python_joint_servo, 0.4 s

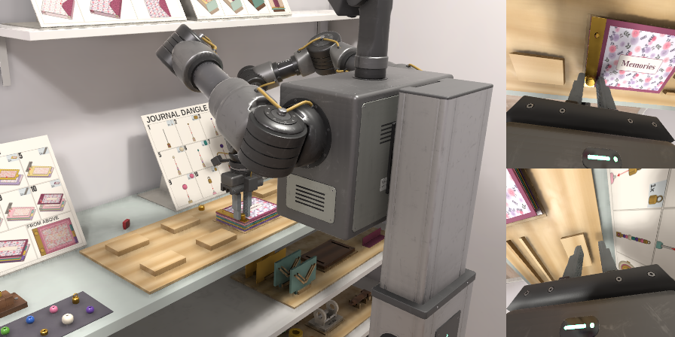R joints 104 19 -124 77 -63 19 -124, 611 -227 903, -1 0 -100, 100 4 -1, 29. L joints 110 -10 -127 105 -46 10 -161, 425 -16 876, 0 0 -100, -5 -100 0, 23. Torso joints 718. Base. Camera -556 945 1466, 66 -68 -32, -71 -70 1
right.servo_j([1.810, 0.332, -2.172, 1.352, -1.106, 0.335, -2.157])
right.gripper.move(0.029)
left.servo_j([1.924, -0.183, -2.218, 1.824, -0.805, 0.173, -2.804])
left.gripper.move(0.023)
torso.move(0.718)
base.move(0.000, 0.000, 0.000)

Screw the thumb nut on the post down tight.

right.servo_j([1.810, 0.331, -2.172, 1.352, -1.107, 0.335, -2.157])
left.servo_j([1.904, -0.172, -2.193, 1.823, -0.840, 0.161, -2.612])
